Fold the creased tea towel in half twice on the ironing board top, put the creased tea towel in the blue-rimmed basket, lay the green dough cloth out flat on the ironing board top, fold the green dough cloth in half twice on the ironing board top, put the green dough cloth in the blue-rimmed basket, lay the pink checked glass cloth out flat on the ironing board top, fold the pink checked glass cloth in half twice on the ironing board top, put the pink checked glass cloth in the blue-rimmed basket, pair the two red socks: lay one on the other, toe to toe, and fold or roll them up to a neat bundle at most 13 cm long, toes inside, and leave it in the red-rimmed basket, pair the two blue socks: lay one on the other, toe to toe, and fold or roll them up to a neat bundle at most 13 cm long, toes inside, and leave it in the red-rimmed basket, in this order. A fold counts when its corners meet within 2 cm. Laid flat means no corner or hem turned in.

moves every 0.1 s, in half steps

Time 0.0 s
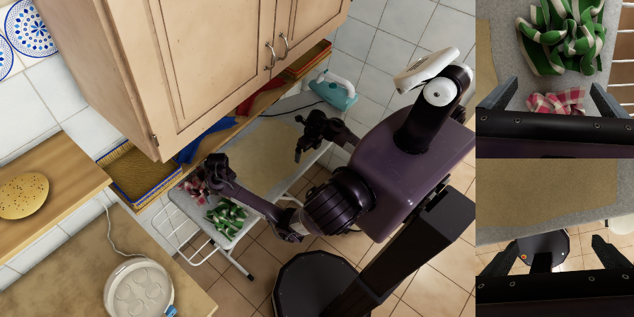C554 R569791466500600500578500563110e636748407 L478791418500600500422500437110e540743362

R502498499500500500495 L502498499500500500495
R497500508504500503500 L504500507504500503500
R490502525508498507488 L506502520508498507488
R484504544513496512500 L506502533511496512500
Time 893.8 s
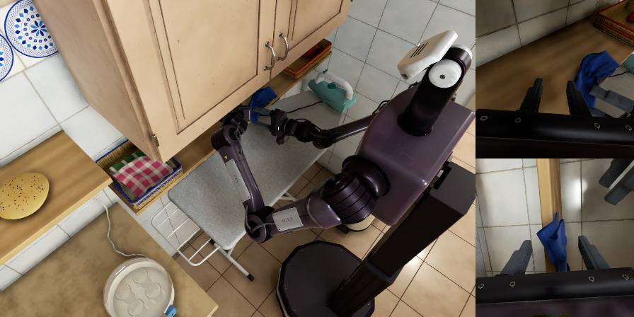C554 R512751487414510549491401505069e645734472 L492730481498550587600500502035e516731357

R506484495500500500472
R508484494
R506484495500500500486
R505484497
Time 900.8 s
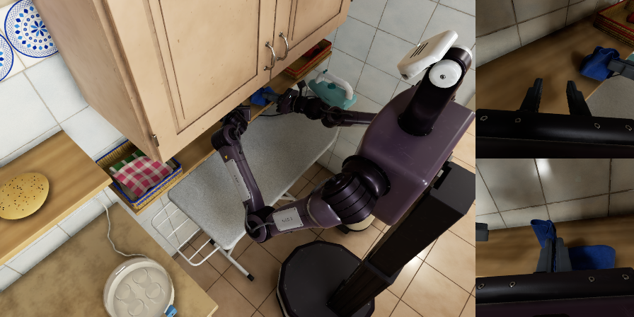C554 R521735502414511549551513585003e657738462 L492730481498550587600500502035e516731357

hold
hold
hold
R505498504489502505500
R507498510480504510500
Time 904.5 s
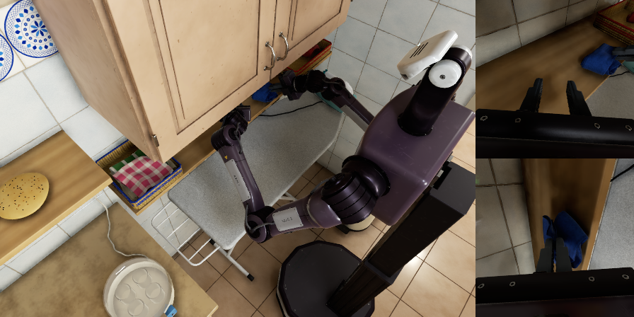C554 R530741515431558544548582468003e636746447 L492730481498550587600500502035e516731357

R504502495490502485500
R504502495492502488500
R504502495495500489500
R504502495495500491500
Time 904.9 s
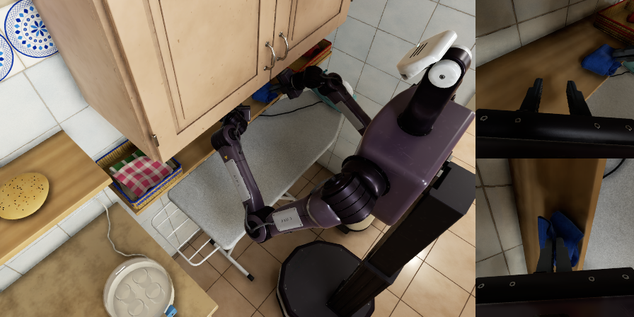C554 R530742515438566541556575464003e628745446 L492730481498550587600500502035e516731357

hold
hold
hold
hold
hold
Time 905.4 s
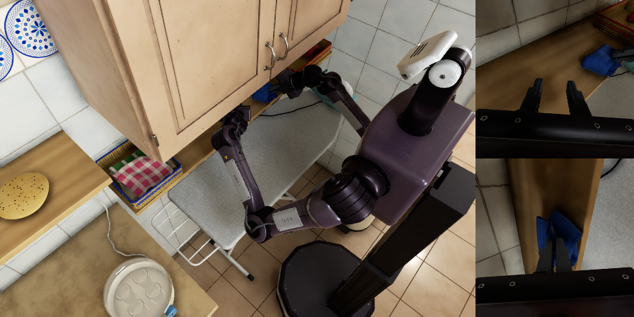C554 R530742515439568541557573463003e627745445 L492730481498550587600500502035e516731357

R504500495495498496500
R506500490494496492500
R504500487495496489500
R503502489495496489500
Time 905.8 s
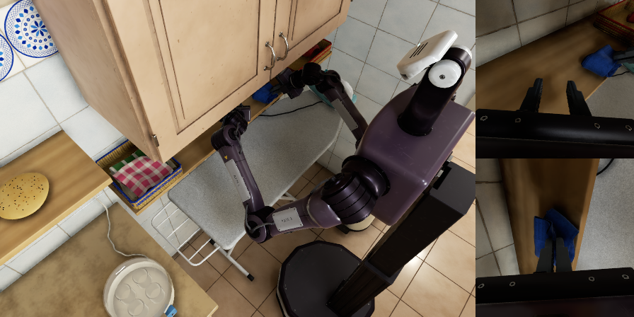C554 R531742513442573536562568461003e621745442 L492730481498550587600500502035e516731357

R504502494
hold
hold
hold
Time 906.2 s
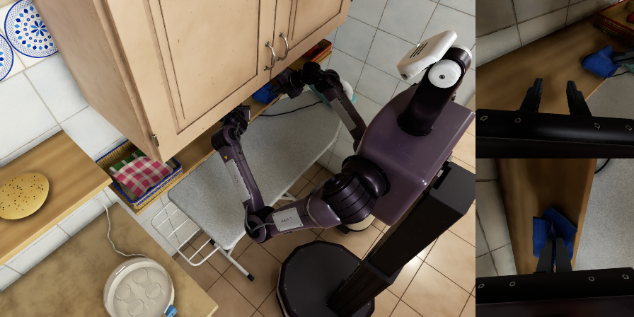C554 R531743513443574535563567461003e618744441 L492730481498550587600500502035e516731357

R504498498500500500510
R502498499500500500507
hold
hold
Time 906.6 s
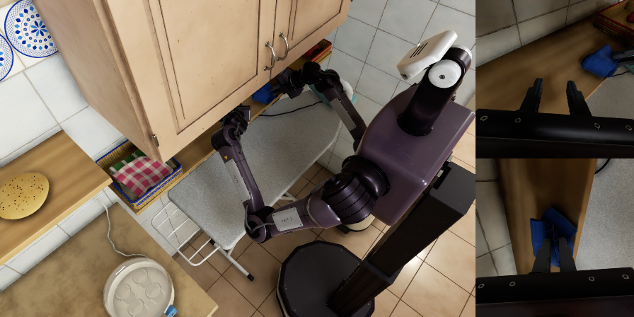C554 R531743513443574535563567461010e618744441 L492730481498550587600500502035e516731357

R504498498500500500497
R504498498500500500495
R502498499500500500509
hold
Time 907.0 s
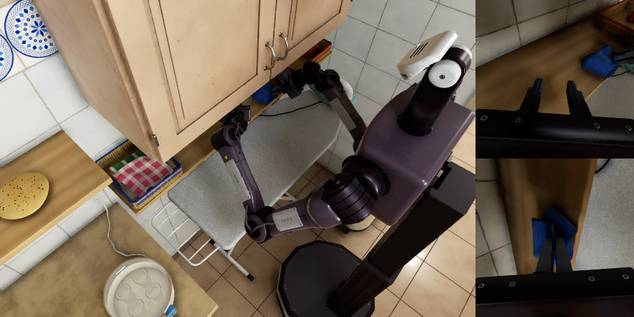C554 R531742513443574535563567461004e618744441 L492730481498550587600500502035e516731357

R500496500500500500516
R498494501
R498494501500500500507
R498494501
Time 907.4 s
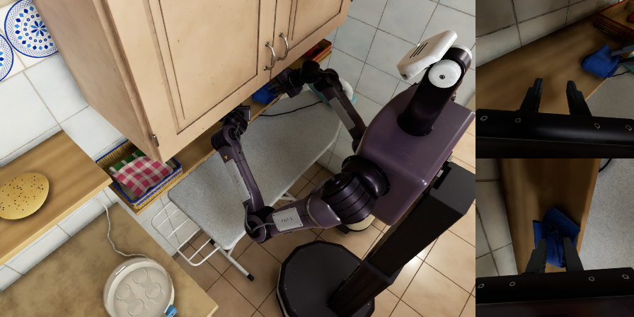C554 R530742513443574535563567461024e617744442 L492730481498550587600500502035e516731357

R500494500
R500494500
R500494500
R500496500
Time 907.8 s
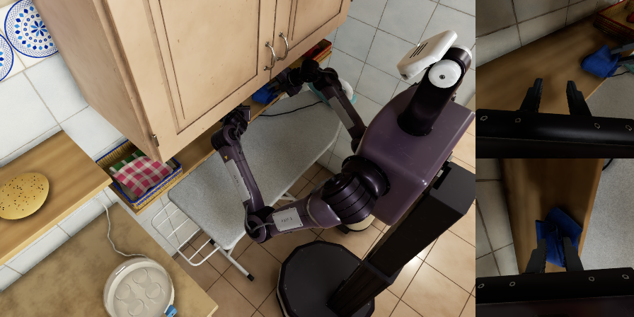C554 R530741513443574535563567461024e616743442 L492730481498550587600500502035e516731357

hold
R502498499
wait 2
R508500494499500498500
R517500489497500495500
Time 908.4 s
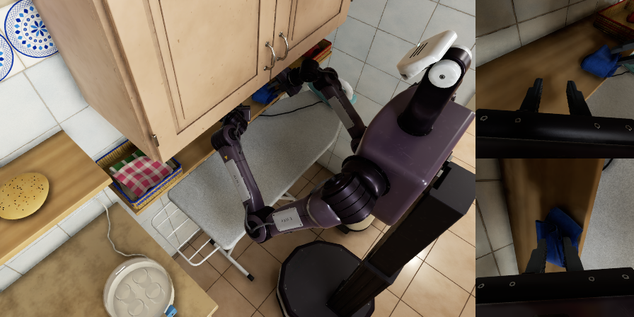C554 R530741513444575535564566461024e616743442 L492730481498550587600500502035e516731357

R520498487
R520496487500502500500
R519496488502504504500
R520496490505502506508
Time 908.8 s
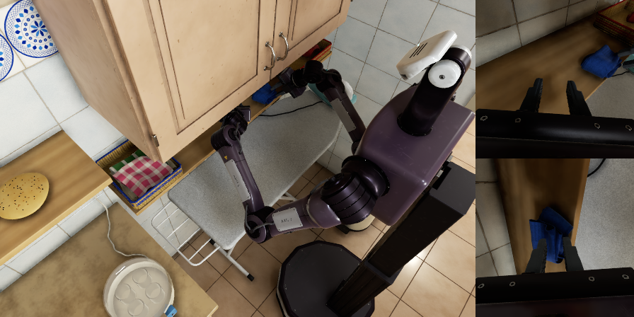C554 R534741511445575536564566460024e617744438 L492730481498550587600500502035e516731357

R520492490509502509500
R517492489511502512500e565512518
R515492490512502514500
R513492491511500512500
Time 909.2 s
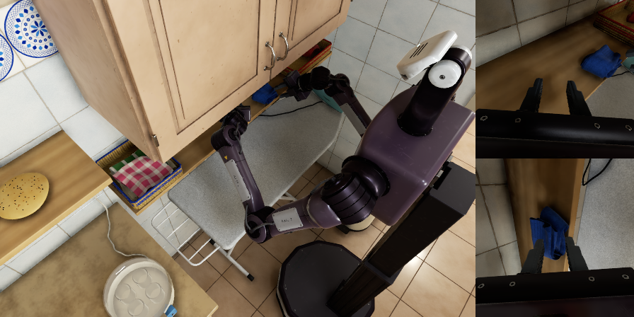C554 R537739509439567542557574464032e631747440 L492730481498550587600500502035e516731357

R508494494
R502496495
hold
hold
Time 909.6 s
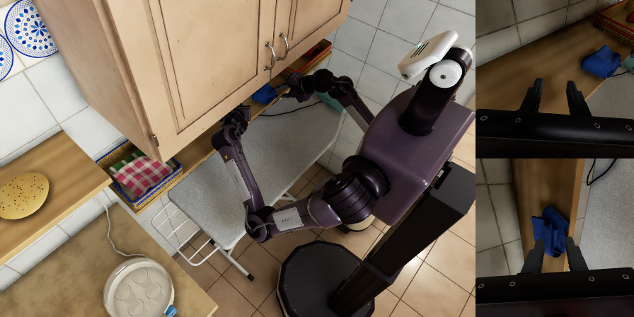C554 R538739508437564544555576466032e635747441 L492730481498550587600500502035e516731357

hold
hold
hold
hold
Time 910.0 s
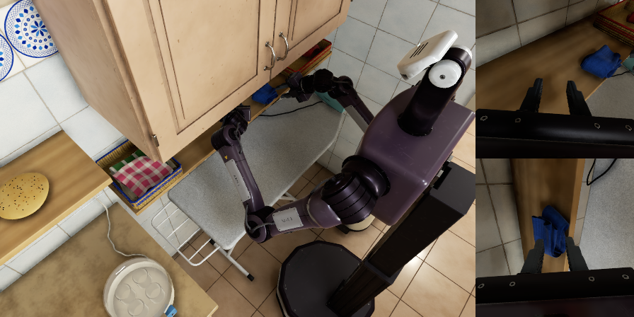C554 R538739508437564544555576466032e635747441 L493730481498550587600500502035e516731357

R504504495503504505512
R506512490506506512531
R504518487508508516500
R502520486509510518540e598460574
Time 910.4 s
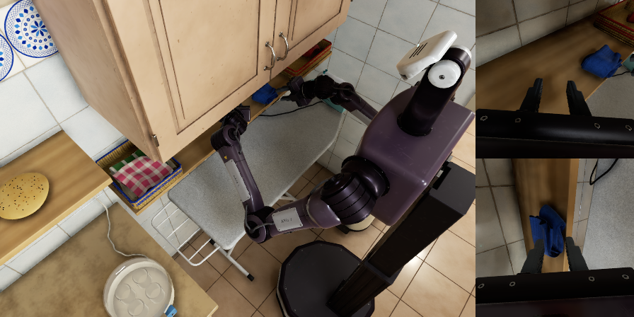C554 R538741506435558549548581467034e652744449 L492730481498550587600500502035e516731357

R496524488512510519540
R491526496512512519540
R483524502511512517533
R476522506511512512500
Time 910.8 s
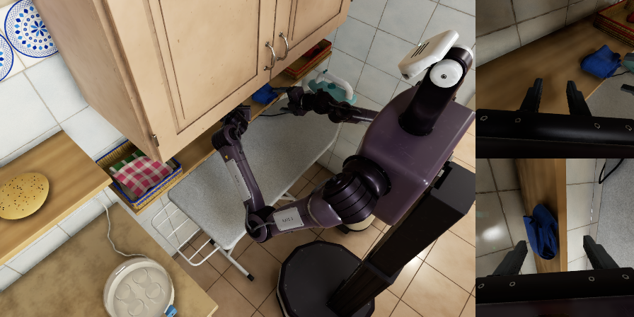C554 R536747505432545558534589471092e661738459 L493730481498550587600500502035e516731357

R472512512508508507500
R471504517
R472502521e467504510
R477502521500500500489e470502511
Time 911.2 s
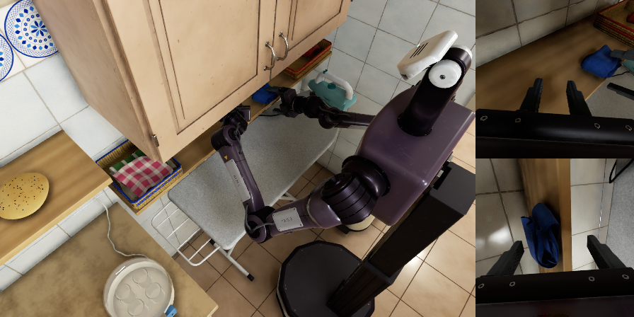C554 R529749509433541562530591473096e653740461 L492730481498550587600500502035e516731357

R486514516e479504504
R491528509500500500480e487504497
R495528503e492502497
R497522499
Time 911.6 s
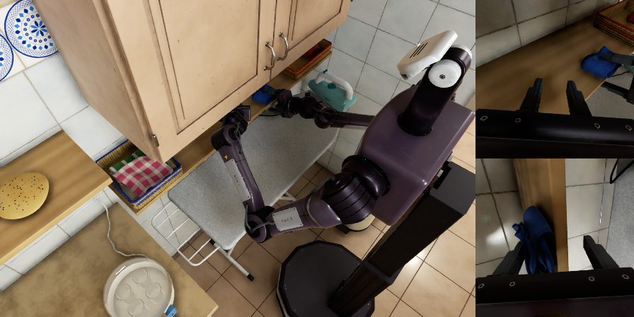C554 R526754512433541562530591473078e651740461 L492730481498550587600500502035e516731357

R502512499
hold
hold
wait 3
R501500497
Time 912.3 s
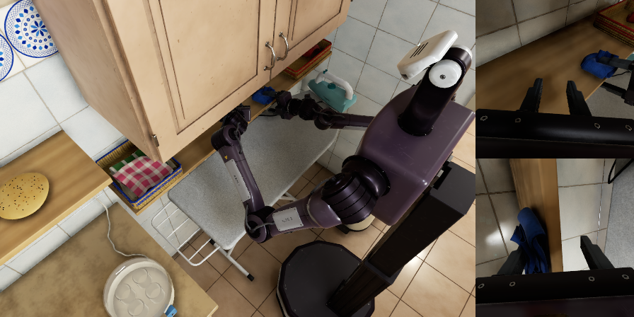C554 R526756512433541562530591473076e651740460 L492730481498550587600500502035e516731357

R501502497
R501504497
R502504499
R502504499
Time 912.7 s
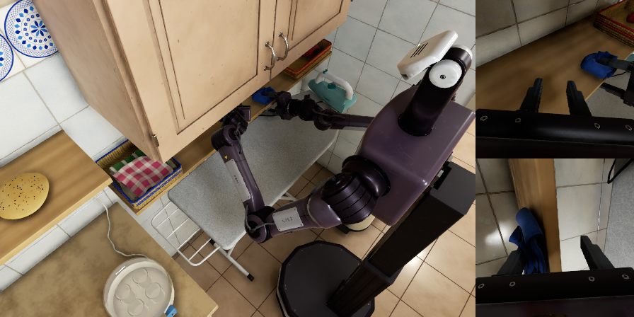C554 R526757512433540562530591473076e651740460 L492730481498550587600500502035e516731357

R501504497
R501506497
hold
hold
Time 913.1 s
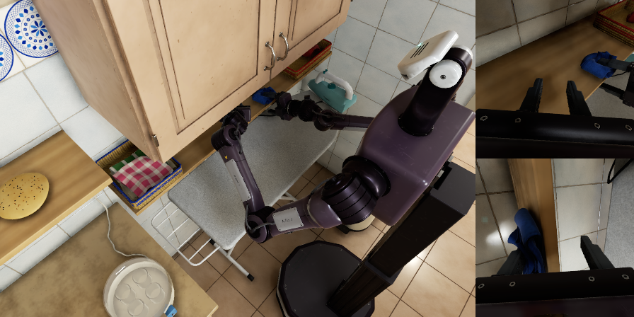C554 R526757512433540562529592473076e651740460 L492730481498550587600500502035e516731357

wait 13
R503504496
R503504496500500500500
R504504495
R506504495500500500500
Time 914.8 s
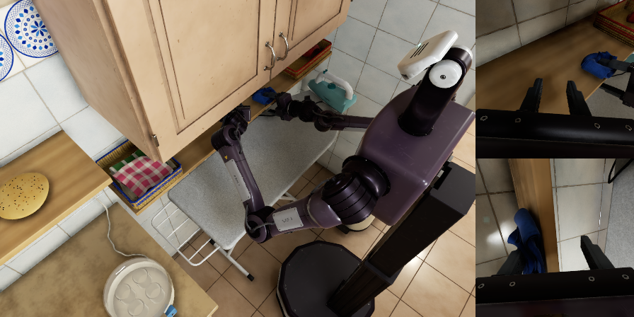C554 R526757512432539563529592473077e651740460 L492730481498550587600500502035e516731357

R506504495501500502500
R508504494502500504500
R509504491504500503500
R509504491504500503500
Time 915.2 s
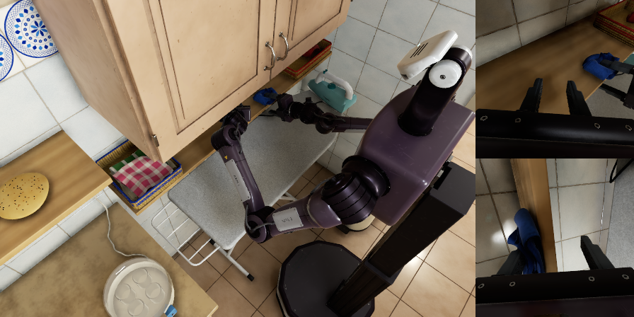C554 R527758511431536563526593476077e652741459 L492730481498550587600500502035e516731357

R509504491504500503500
R509506491504500503500
R509504491505500504500
R509504491505500504500
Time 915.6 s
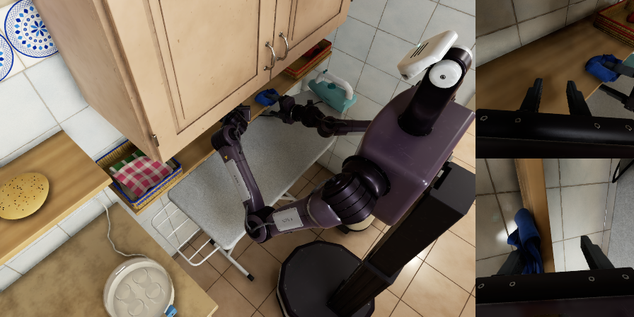C554 R528758510430531565523595479077e654741458 L492730481498550587600500502035e516731357

R511504490505500504500
R511504490505500504500
R509506491505500504500
R510506493504500503500
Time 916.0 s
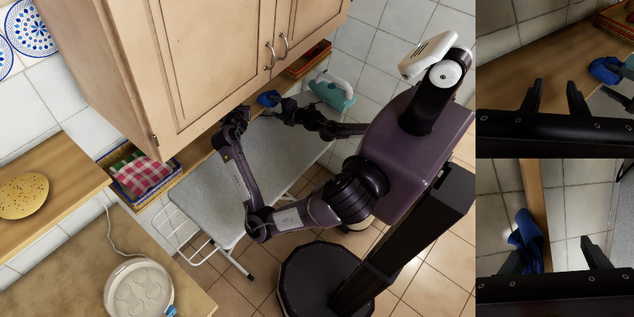C554 R530758508429525566518597483077e656741456 L492730481498550587600500502035e516731357

R509504491504500503500
R509506491504500503500
R507506492504500503500
R508506494502500504500
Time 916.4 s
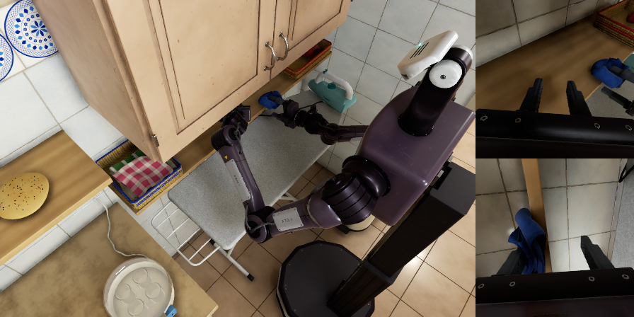C554 R531758507428521567515598486077e657741455 L492730481498550587600500502035e516731357

R506506495501500502500
R506504495
R504506495500500500500
hold
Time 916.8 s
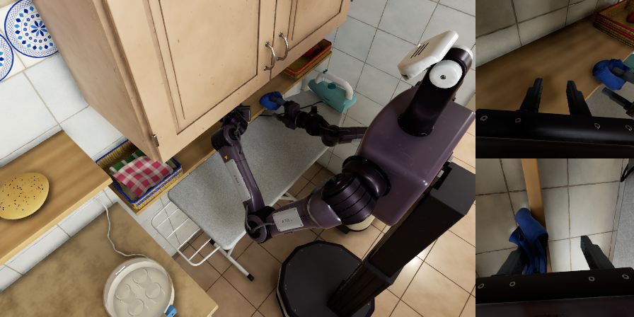C554 R532758507428518567513598487077e658741455 L492730481498550587600500502035e516731357

hold
hold
R504504495500500500500
R504504495503500501500
R506504495
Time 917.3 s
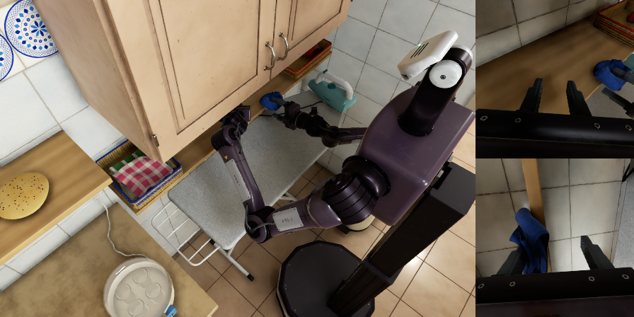C554 R532758506428516567512599489077e658741454 L492730481498550587600500502035e516731357

hold
R504504495
R503504496499500498491
hold
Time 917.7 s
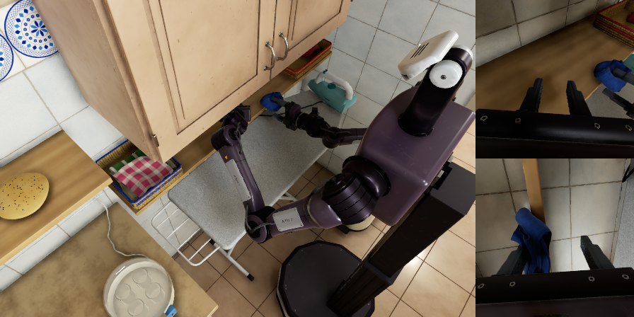C554 R533758506428516567512599489077e658741454 L493730481498550587600500502035e516731357

R503502496
hold
hold
hold
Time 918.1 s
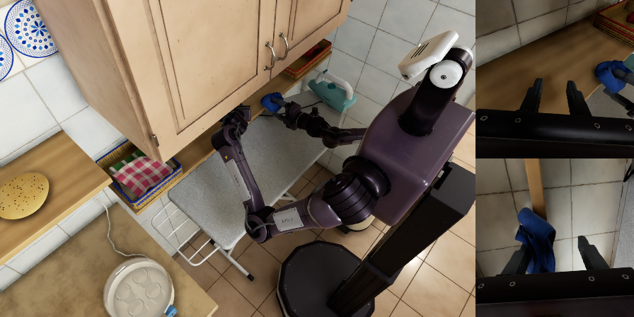C554 R533757506428516567512599489068e658741454 L493730481498550587600500502035e516731357

R502508499496498497492
R502502499
R502502499498500496490
R500500500
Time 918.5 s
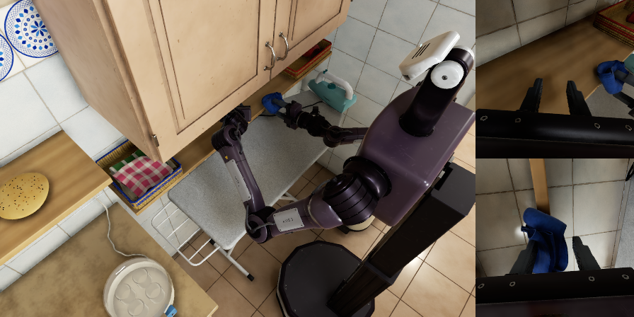C554 R533756505427515567511599489052e659741454 L493730480498550587600500502035e515731357

R499502503498500496491
R499498503
R499500503498500496492
R497498504
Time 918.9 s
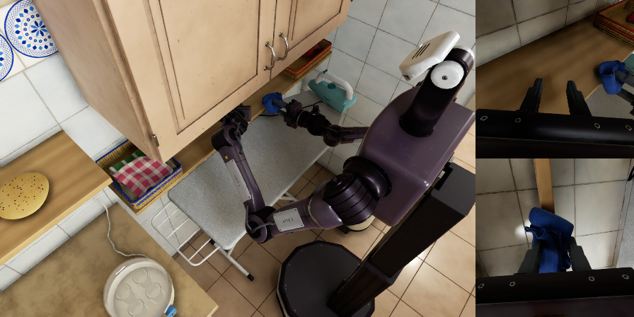C554 R533754506427515567511599490037e659741455 L493730480498550587600500502035e515731357

R497500504498500496493
R497496504
R497498504496500497493
R497496504
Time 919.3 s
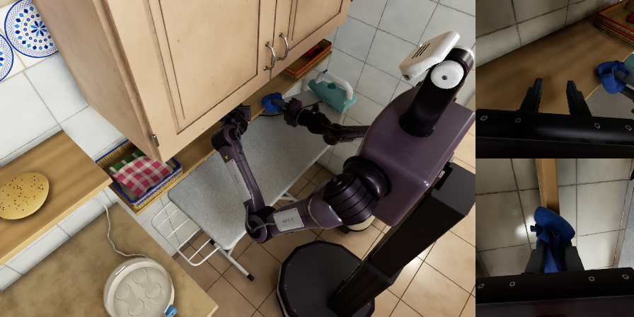C554 R533752506427516567511599489025e659741455 L493730481498550587600500502035e515731357

R497500504498500496494
R497498504
R499498503499500498494
R499498503
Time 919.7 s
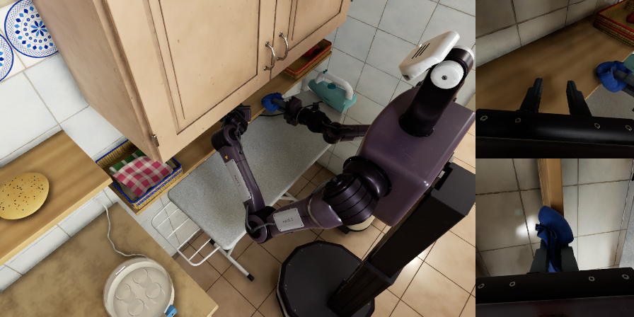C554 R532751506427516567512599489015e659740455 L493730481498550587600500502035e515731357

R498500501499500498495
R498498501
R498498501499500498494
R498498501499500498494
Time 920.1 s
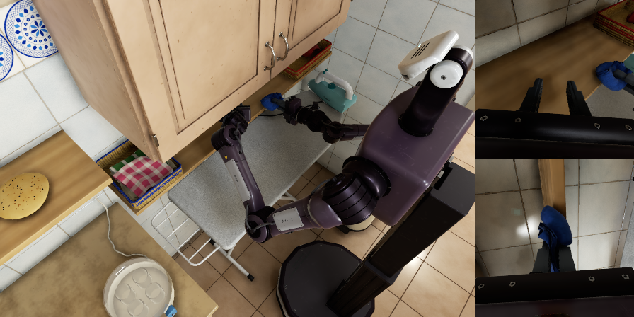C554 R532750506427516567512599489010e658740455 L492730481498550587600500502035e515731357

R500498500497500499495
R500498500497500499495
R500498500500500500495
hold
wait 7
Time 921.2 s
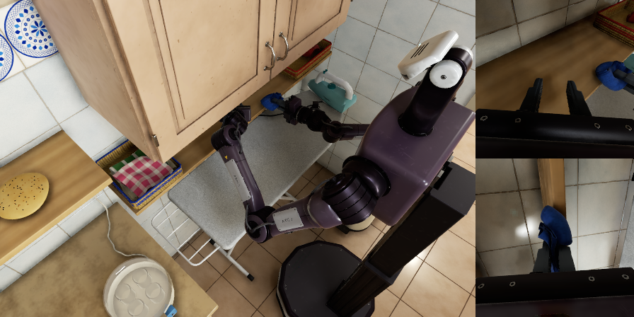C554 R532750506428517567513598488009e659740455 L492730481498550587600500502035e516731357

R502486499 L501498493500498500500
R504474498 L498496487500494500507
R504460500e500496513 L496496479500488500500
R507454501e502494517 L495496469500486500513
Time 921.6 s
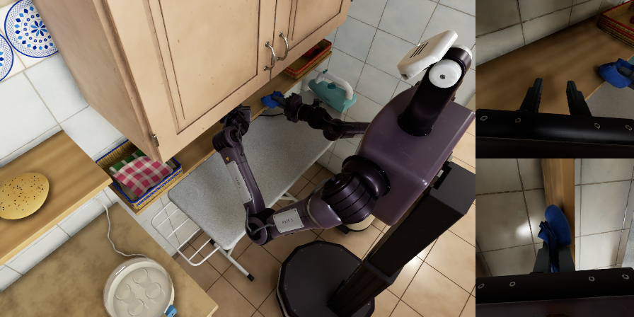C554 R532746507428518567513598488009e659740457 L492730478494550586600500507035e516732355

R513446507e505490518 L495494460497482499500
R517444516 L494494454497478499517
R519448524 L492496450497478499500
R521454528 L491498446496478500505
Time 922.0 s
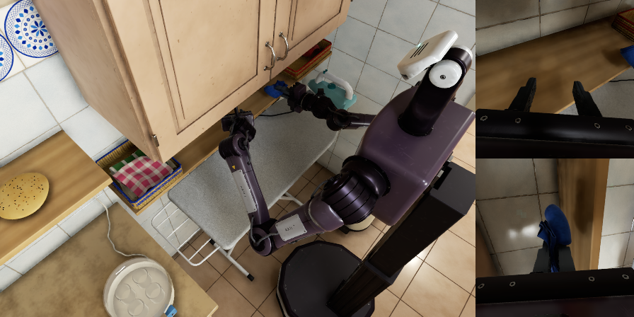C554 R535734510428518567513598488009e662737461 L490729469481552583597500522055e519734347

R522460529 L491500446496480500500
R521466532501502502500 L492502444496480497506e514508470
R523468536501504502500 L493504443496480497500e515508472
R523470540500504500500 L494506440495482498505e512504467
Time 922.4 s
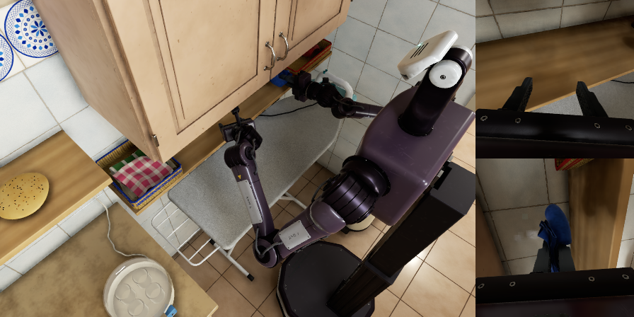C554 R540726518428517568512599488009e666734465 L488729456469554578593499538066e521736339

R523474545500504500500 L495508437495482498500e511502465
R524476546 L495508437495482498506e514502466
R524480546500504500500 L496510439495482498500
R524484546500504500500e508484516 L497510441495482498505
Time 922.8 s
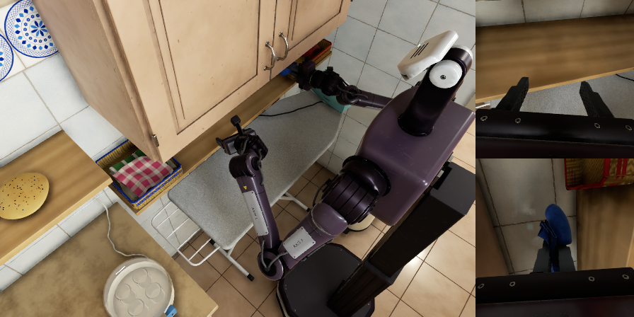C554 R545721528430517570512598487009e669730468 L487731443459558571587500550077e525736330

R523488549500504500500e508484516 L498512443495482498500
R521492550500504500500e505486513 L499512445496484497506
R522494552500504500500e502488513 L499514449496488497500
R523496553e502490513 L500518451496490497505
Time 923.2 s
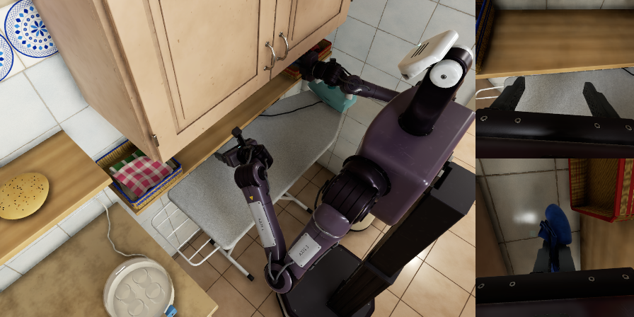C554 R549720540433518572512598487009e671726472 L486734431453561564580500560088e529735322

R522498556500504500500e498492514 L501520450496490497500
R521496559500504500500 L502520452496490497505
R520496557500504500500 L503522453496490497500
R520496553500504500500 L503524453496488497506
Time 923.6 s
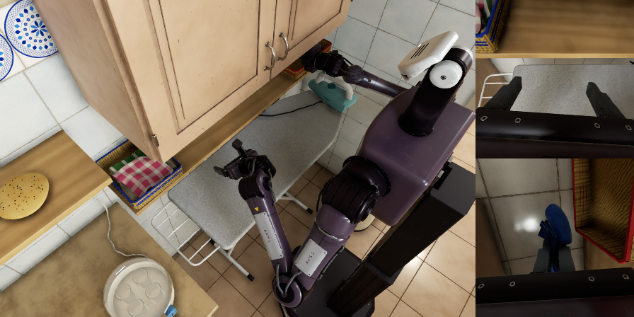C554 R554720554435518573512598486009e671724474 L486739421449564558575500566098e534734312

R519498546500504500500 L503526453496488497500
R516498541499504498500 L503528453497490499506
R512510532496502497500e493492513 L505530457499492498500e528468445
R509520522495500496500 L504530460499494498500e527470455
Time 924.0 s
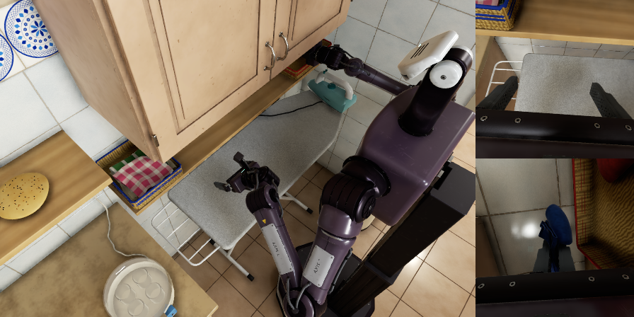C554 R557721563437520575513598484009e669723477 L487746411446566553570500572110e541727300

R508524516495500496500 L502524470499496498500e517474467
R507524510496500497500 L503520479497496499500
R504514503497500499500 L503510487
hold
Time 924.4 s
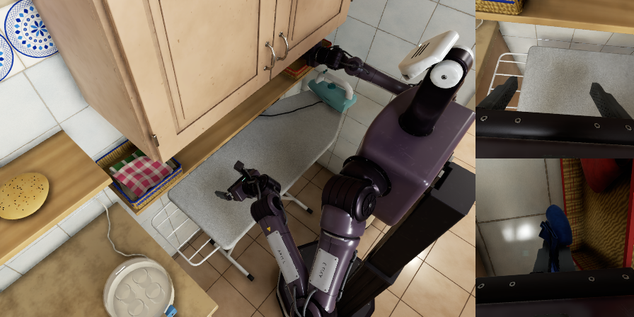C554 R558726566437524574515597482009e669723477 L487750406445567550568500573110e543723294

hold
L501500497
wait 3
R501498497
L501500497
hold
L501500497
hold
hold
